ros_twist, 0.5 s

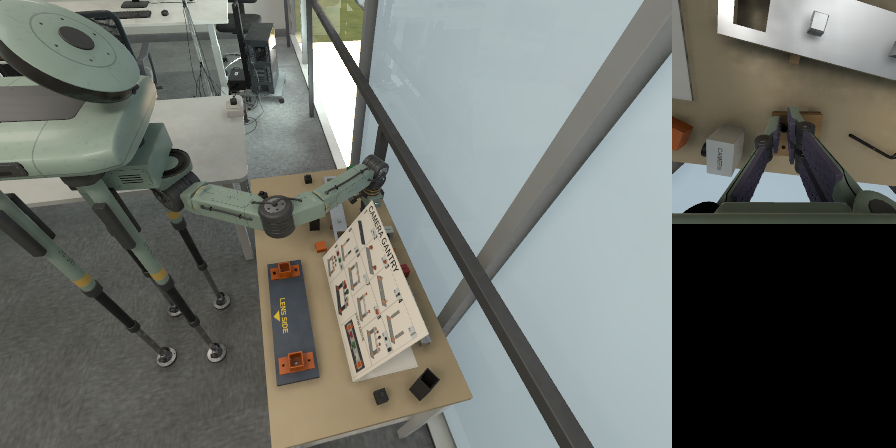R 854 -12 36, 0 0 -100, -22 97 0, 8. Base. Camera 587 -794 939, 12 64 -76, 99 -14 4

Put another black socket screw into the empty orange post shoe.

twist: {linear: {x: 0.000, y: 0.000, z: 0.024}, angular: {x: 0.00, y: 0.00, z: 0.00}}
gripper: {position: 0.000}
cmd_vel: {linear: {x: 0.000, y: 0.000}, angular: {z: 0.000}}
